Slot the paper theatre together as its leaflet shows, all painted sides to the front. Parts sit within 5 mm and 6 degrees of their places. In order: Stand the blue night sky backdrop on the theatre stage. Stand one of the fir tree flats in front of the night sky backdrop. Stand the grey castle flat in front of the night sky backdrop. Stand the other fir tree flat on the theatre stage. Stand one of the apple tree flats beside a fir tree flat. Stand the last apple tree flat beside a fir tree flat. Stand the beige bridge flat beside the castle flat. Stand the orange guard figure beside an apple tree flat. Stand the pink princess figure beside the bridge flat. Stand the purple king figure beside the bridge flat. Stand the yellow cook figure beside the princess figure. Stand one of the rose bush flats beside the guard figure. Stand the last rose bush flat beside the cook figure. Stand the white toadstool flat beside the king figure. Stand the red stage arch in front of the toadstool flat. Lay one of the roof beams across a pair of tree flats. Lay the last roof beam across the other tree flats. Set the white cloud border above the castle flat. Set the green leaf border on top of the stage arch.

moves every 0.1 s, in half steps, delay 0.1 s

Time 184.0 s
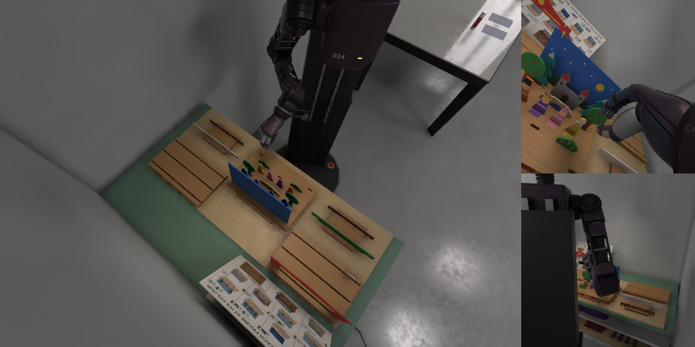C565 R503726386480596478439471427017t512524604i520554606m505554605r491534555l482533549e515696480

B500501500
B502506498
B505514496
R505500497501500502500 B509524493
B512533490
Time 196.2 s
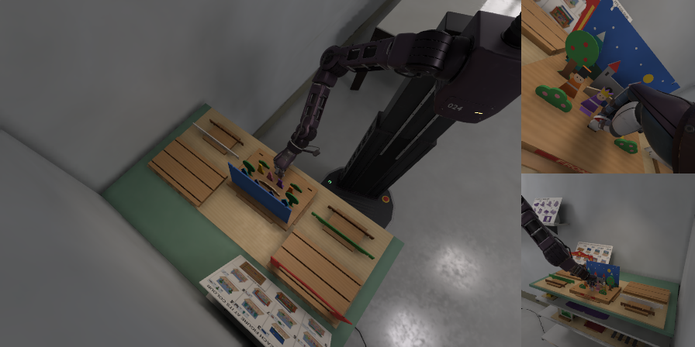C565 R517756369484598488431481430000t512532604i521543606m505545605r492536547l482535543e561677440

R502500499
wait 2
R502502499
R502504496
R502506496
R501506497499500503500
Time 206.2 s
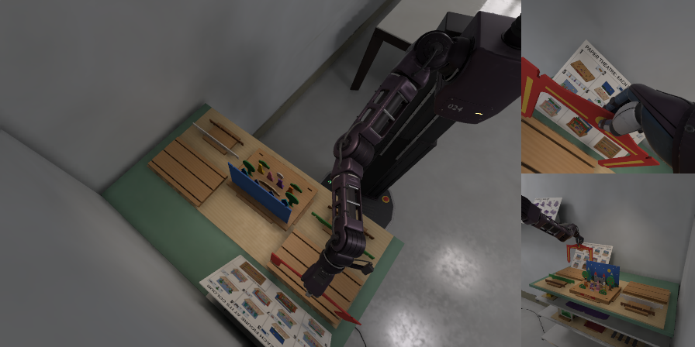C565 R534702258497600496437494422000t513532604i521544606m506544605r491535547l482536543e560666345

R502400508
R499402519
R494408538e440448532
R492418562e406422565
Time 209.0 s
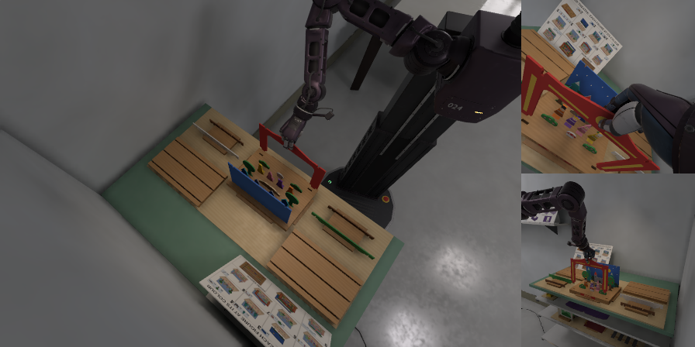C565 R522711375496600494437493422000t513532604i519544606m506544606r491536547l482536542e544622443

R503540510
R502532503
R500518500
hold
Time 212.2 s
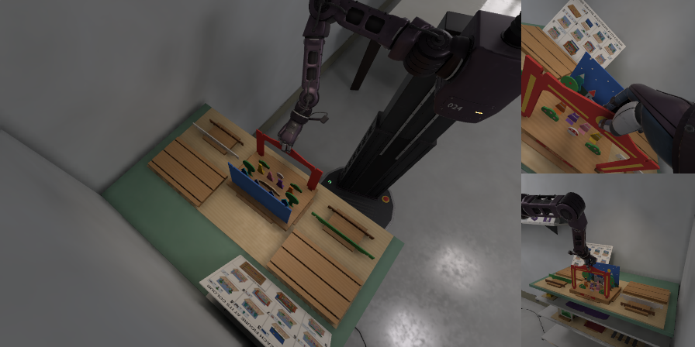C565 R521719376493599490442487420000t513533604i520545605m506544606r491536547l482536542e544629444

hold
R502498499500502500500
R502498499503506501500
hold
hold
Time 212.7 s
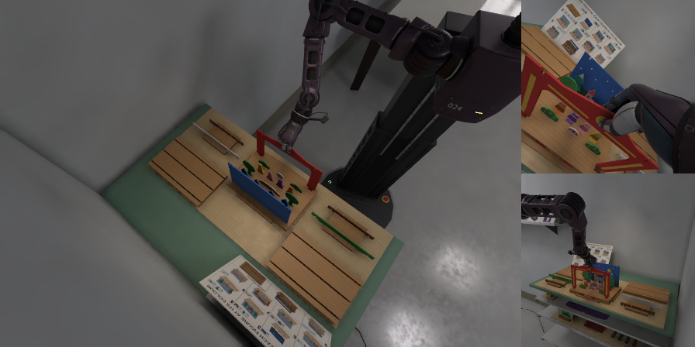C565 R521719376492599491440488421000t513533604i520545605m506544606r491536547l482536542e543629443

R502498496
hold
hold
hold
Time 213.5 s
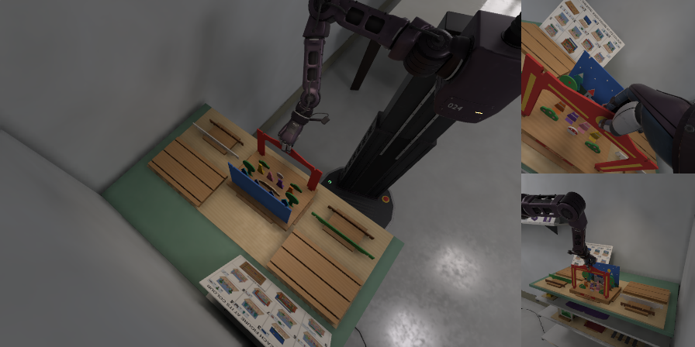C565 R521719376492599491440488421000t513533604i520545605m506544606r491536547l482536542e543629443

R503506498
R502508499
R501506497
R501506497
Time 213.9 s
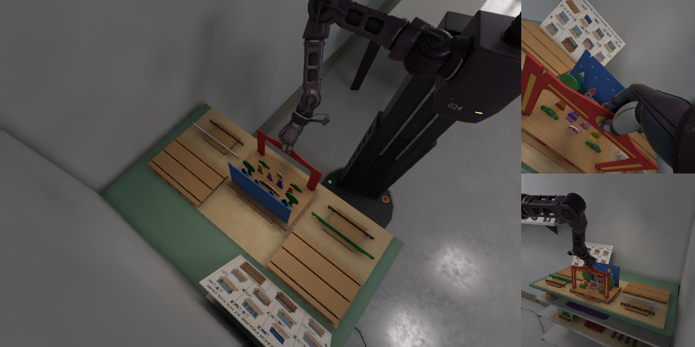C565 R521721376492599491440488421000t513533604i520545605m506544606r491536547l482536542e543630443

R501506497
R501508497
R501506497
R503508498
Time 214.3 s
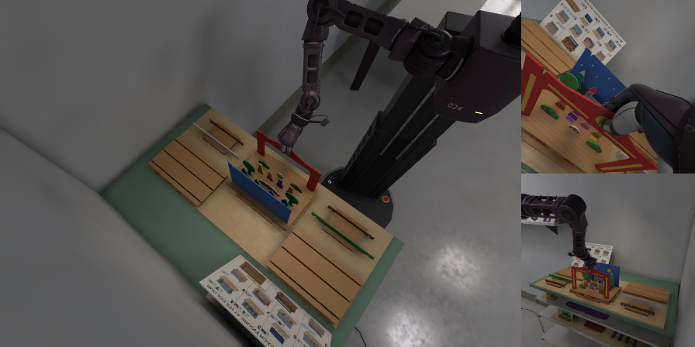C565 R521722376492599491440488421000t513533604i520545605m506544606r491536547l482536542e543631442

R503506498
hold
hold
R501500497
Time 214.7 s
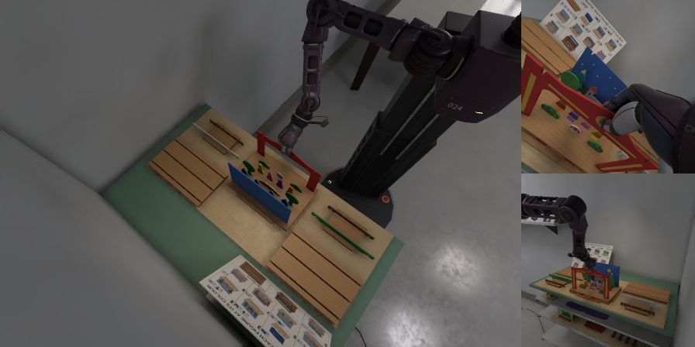C565 R521723376492599491440488421000t512533604i520545605m506544606r491536547l482536542e542631442

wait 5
R502500499500502500500t501508497i499496498m499496498
R502498499t500501500i500499500m500499500
Rt500498500i500502500m500502500
R501498497501500502500t500496500i500504500m500504500
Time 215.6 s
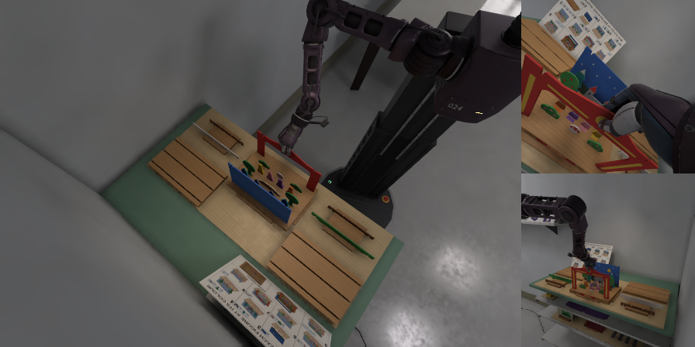C565 R521723376492599491439488421002t512531605i520546606m506545606r491536547l482536542e542631442

R501496497t500493499i501509499m500510499r500499501l500499501
R502492496t500492500i500508500l501498502
R503480498t500496500m500506500r500498505l501498505
R503468498m500501500r500499504l500499503
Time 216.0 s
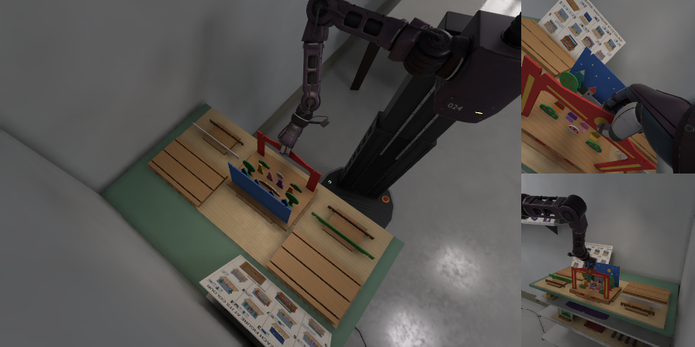C565 R521721376491599492439488421018t512524604i520554605m506555605r491535549l482534545e543630442

R502450499
R502440499r500500502l500500501
R502440499
R502446496r500500502l501500501
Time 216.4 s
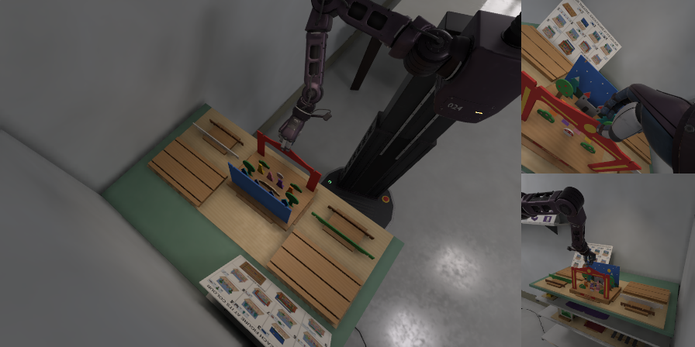C565 R521711376491599492439488421017t512524604i520554605m506554605r491534552l482533547e546622445

R501460497r500500502l500500501
R501474497l500500501
R501488497r500500502l500500501
Rl500500501
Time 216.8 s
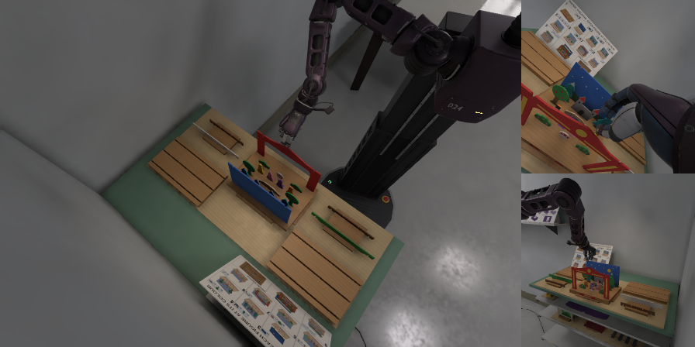C565 R521705376491599492439488421017t512524604i520554605m506554605r492534554l482533548e547618446

hold
Rl501500501
hold
R502500496
R500502491503498501500
R497506479504494502500
R495514466506490506500
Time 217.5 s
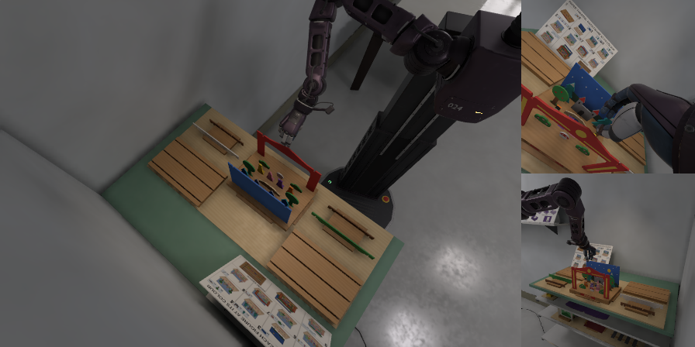C565 R521705375491599492440488421017t512524604i520554605m506554605r492534556l482533550e546618444

R495520450506488510500e463518450
R498528435507484512500e455524436
R507536418507482512500e452538428
R516546406505480513500e454554415
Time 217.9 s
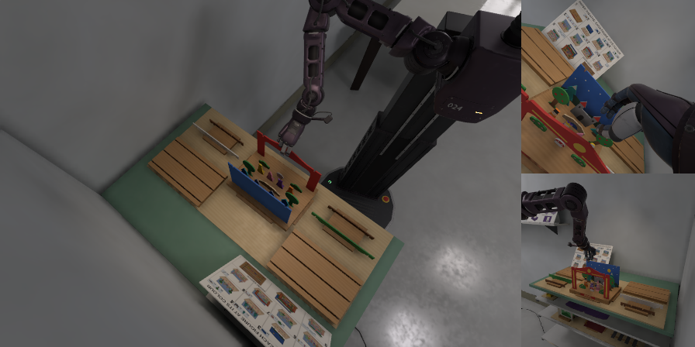C565 R520710365485599495449488415017t512524604i520554605m506554605r492534556l482533550e537623433

R531554397502482512500e458568409
R549564392499482510500
R569570390497486506500
R585576394493490504500e495610411
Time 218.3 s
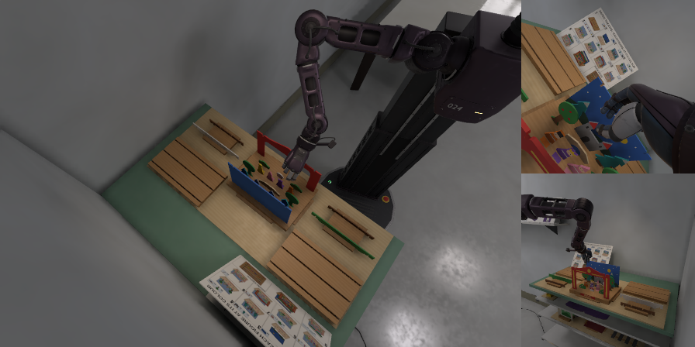C565 R526721345478597494461486409017t512524604i520554605m506554605r492534556l482533550e530639414

R600578404492494498500e515624425
R612582418492500493500e533632436
R616574432492506493500e547626446
R620570448492512491500e562624456
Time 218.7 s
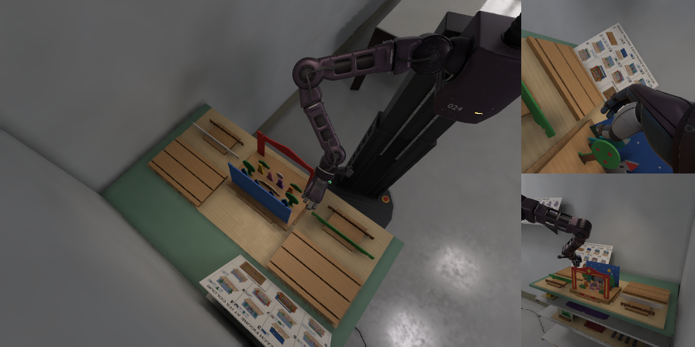C565 R546737326481597489463482409017t512524604i520554605m506554605r492534556l482533550e536664399

R616564465496516489500e571614471
R610560479499520487500e578604483
R601552491501522486500e580590491
R588544501502522487500e577572498
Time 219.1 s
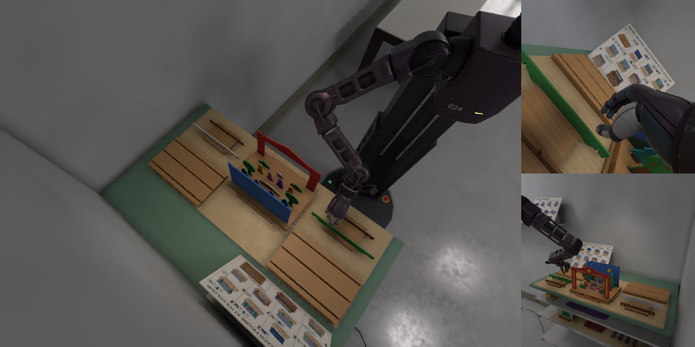C565 R569750319487599489451484414017t512524604i520554605m506554605r492534556l482533550e551685395

R575538506505520488500e570558502
R560530508506516490500e559544506
R543522508505512493500e544532505
R529512507502508496500e528520505
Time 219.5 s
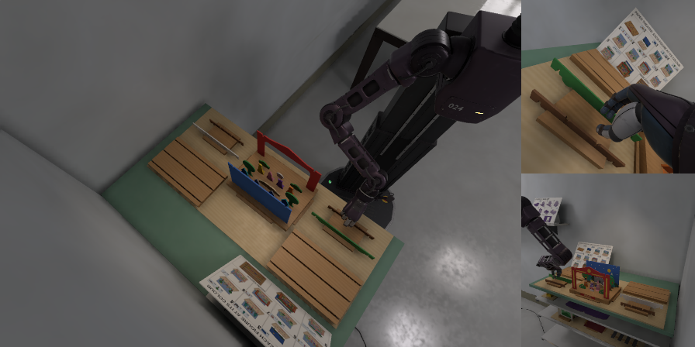C565 R583758321494600493439491421017t512524604i520554605m506554605r492534556l482533550e563695396

hold
R505502502
R502500499
hold
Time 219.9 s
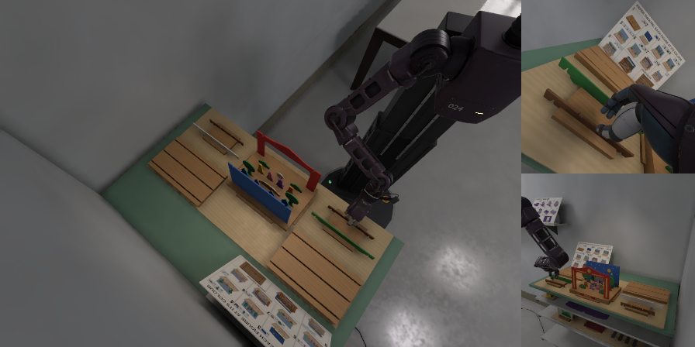C565 R585759321495600494437492423017t512524604i520554605m506554605r492534556l482533550e565696396

hold
R503520501
R501538502t500504500i500495500m500495500
R501542502
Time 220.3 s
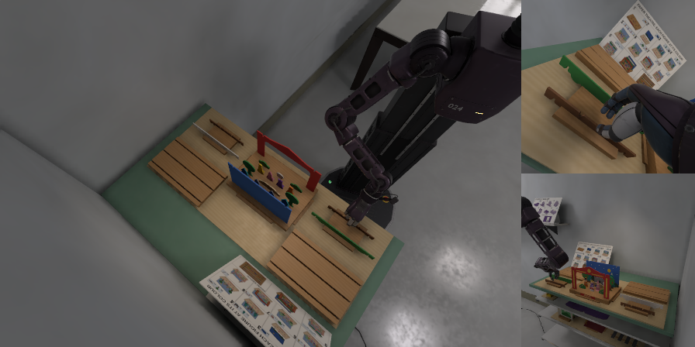C565 R585762321495600494437492423016t512525604i520554606m506553605r492534556l482533550e566697396

R501532502t500504500i500494500m500495500
R503518501t500504500i500494500m500495500
R502506499t500504500i500494500m500495500
Rt500504500i500494500m500495500
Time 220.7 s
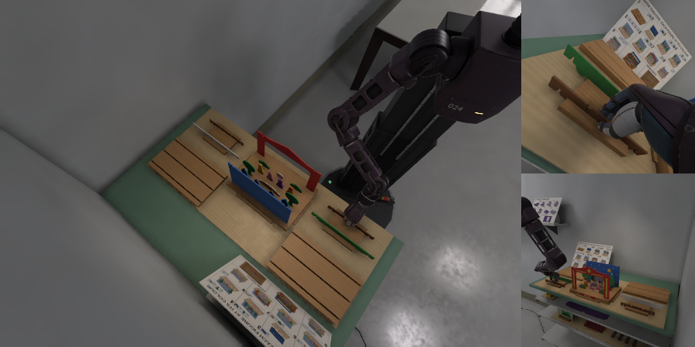C565 R585767322495600494437492423003t513530604i520546606m506546605r492534556l482533550e568698396

Rt500504500m500495500
Rt500503499i499497499m499498499
Rt501508497i498496498m499497498r500500498l500500499
Rt502513495i498494497m499495497l500500498
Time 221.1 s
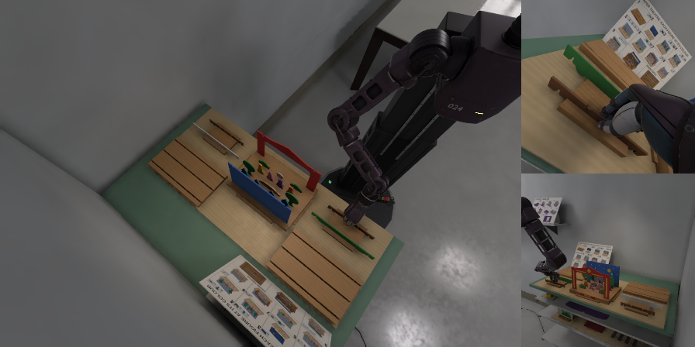C565 R585767321495600494437492423001t512531605i520544606m505544605r492534555l482533549e568698395

Rt502514495m500495497r500500497
Ri498492497m500494497l501500498
Rr500500498l501500498
Rr500500498
Rr500500498l500500498
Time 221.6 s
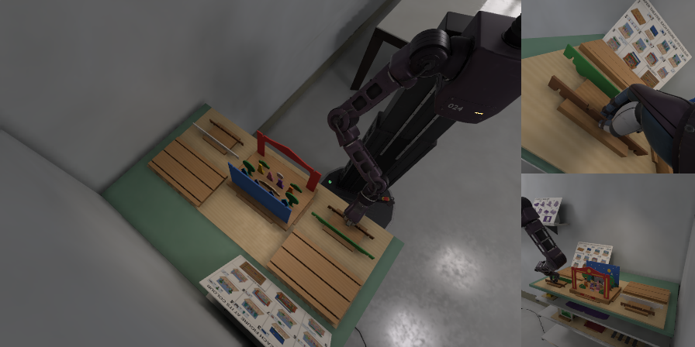C565 R585767322495600494437492423000t513532604i520544606m506544605r492534551l483533546e568698395

hold
R501500502t501513495r500500498l500500498
hold
hold
Rr500501498l500501499
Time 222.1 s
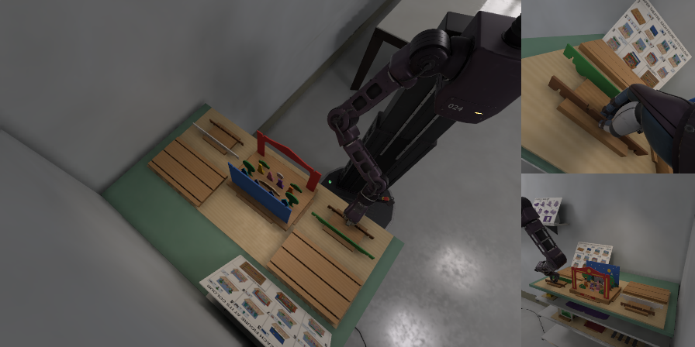C565 R585767322495600494437492423000t512532604i520544606m506544605r492534548l482534543e568698396

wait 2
R501478502501498502500
R498454504501496502500
R486434508500486500500
R474426515500476500500e429450522
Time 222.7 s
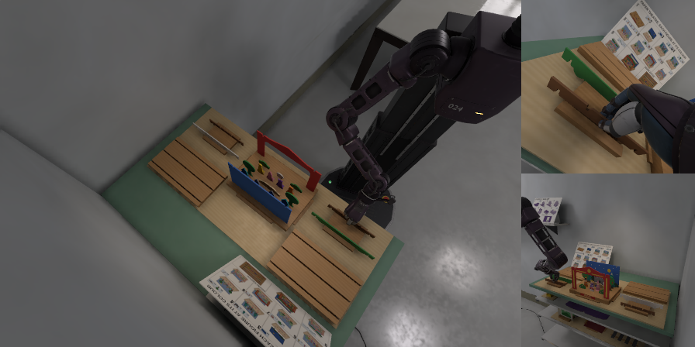C565 R584761322495600494439492421000t512532604i520544606m506544605r492535548l482534543e564695398

R464430522500466500500
R461444524502462499500
R459454525502460499500
R459454525500460500500
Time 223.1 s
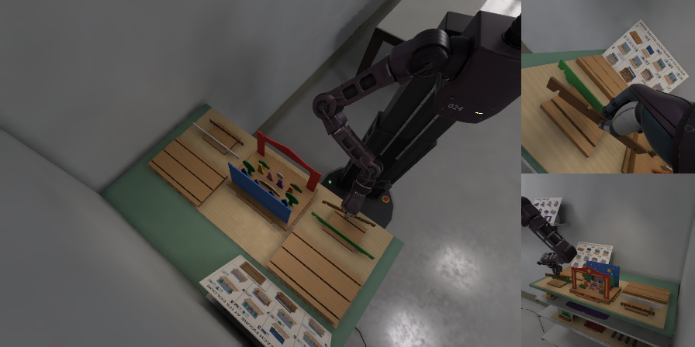C565 R577748327496600493459492409000t512532604i520544606m506544605r492535548l482534543e548682403

R457456526500460500500
R456456525500460500500
R456456525500460500500
R459456525500460500500
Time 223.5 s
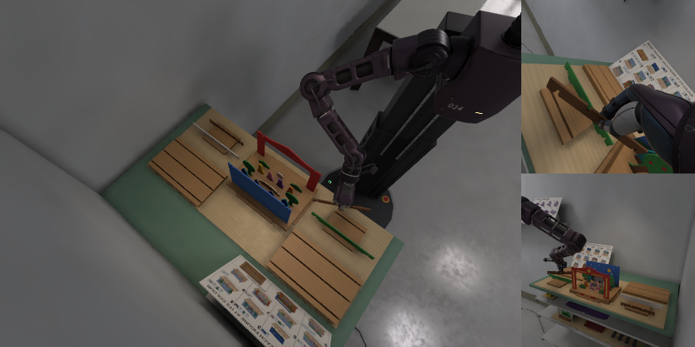C565 R568739332498600492485492401000t512532604i520544606m506544605r492535548l482534543e537665409

R456456525502460499500
R458456524502460499500
R459456525502460499500
R459458525502462499500i499493497m499493496r500501499l500501500
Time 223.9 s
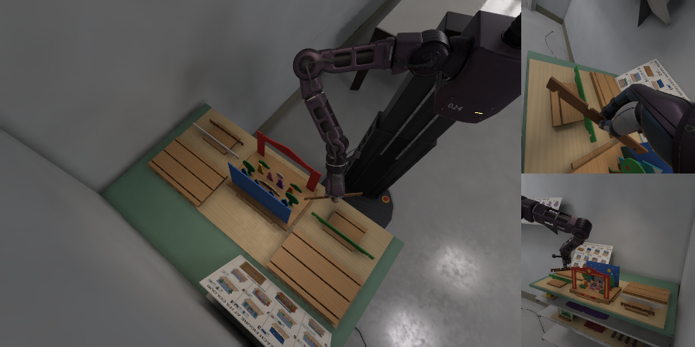C565 R560730337500600493514493401000t512532604i520544606m506544605r492535548l482534543e532647412

R467466519499470498500
R476474514500478500500
R484480512500482500500
R484480512500482500500i498495498r499501500
